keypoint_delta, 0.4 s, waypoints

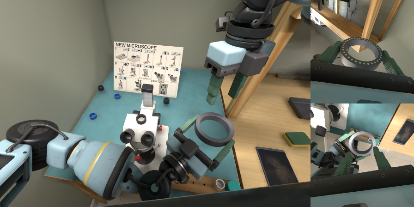R 158 234 244, 1 100 -10, 93 3 36, 54. L 156 342 216, 76 -14 64, -64 3 77, 99. Base. Head -6 47. Camera 647, 0 73 68, 100 0 0

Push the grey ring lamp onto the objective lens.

R392560542484479456493487414 L483589440399556519445566605 B500500500
